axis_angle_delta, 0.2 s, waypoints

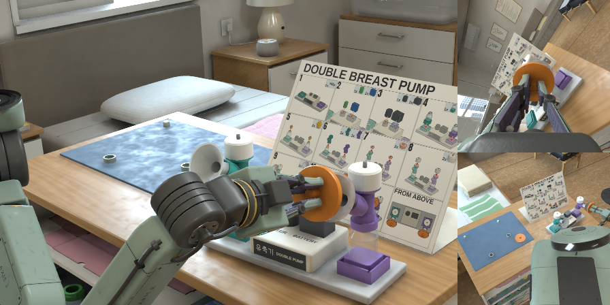R 708 -261 206, 74 61 -28, 14 -55 -83, 13. Base. Camera 479 -1175 634, 12 93 -35, 99 -15 -5

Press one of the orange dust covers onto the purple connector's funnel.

position: 1.1 -0.1 -1.1; rotation: -0.60 0.30 -0.74 0.5; gripper: 0.7
base: 0.0 0.0 0.0
